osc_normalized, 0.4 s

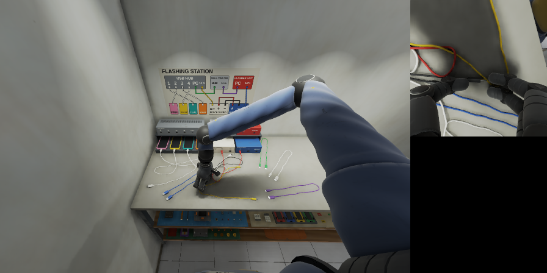R 584 -83 11, -3 2 -100, -76 65 4, 36, tips 0 -30 159, 15 28 160, -15 28 160. Base. Camera 141 -18 759, 75 -11 -65, -15 -99 0

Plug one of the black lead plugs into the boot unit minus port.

[0.009, -0.002, 0.151, 0.001, -0.001, 0.083, 0.54, 0.000, 0.000, 0.000, 0.000, 0.000, 0.000, 0.000, 0.000, 0.000, 0.000, 0.000, 0.000]
